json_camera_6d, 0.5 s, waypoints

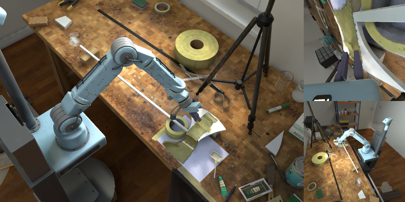R 216 88 1619, 55 80 25, -50 7 86, 14. Base. Camera 2299, 3 -58 -82
{"arm": {"position": [0.216, 0.088, 1.619], "rotation": [-0.669, 0.601, -0.438, -0.499, 0.074, 0.863], "gripper": 0.014}, "base": [0.000, 0.000, 0.000]}

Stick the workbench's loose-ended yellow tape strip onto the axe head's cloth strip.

{"arm": {"position": [0.199, 0.073, 1.613], "rotation": [-0.670, 0.598, -0.440, -0.664, -0.218, 0.715], "gripper": 0.022}, "base": [0.000, 0.000, 0.000]}
